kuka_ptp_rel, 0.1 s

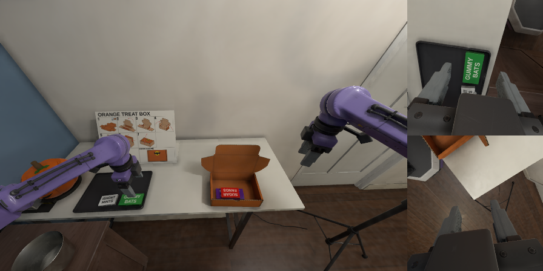R joints 139 74 58 106 -29 -126 8, 450 -379 270, 0 1 -100, 91 -41 0, 50. L joints 79 66 104 117 -53 -116 -2, 449 259 136, 0 -1 -100, -100 3 0, 76. Torso joints 742. Base. Camera 135 -4 647, 76 -3 -64, -4 -100 0

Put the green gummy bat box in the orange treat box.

L: PTP_REL {A1 0.17, A2 1.70, A3 -0.16, A4 -0.66, A5 -0.17, A6 0.61, A7 -2.50}
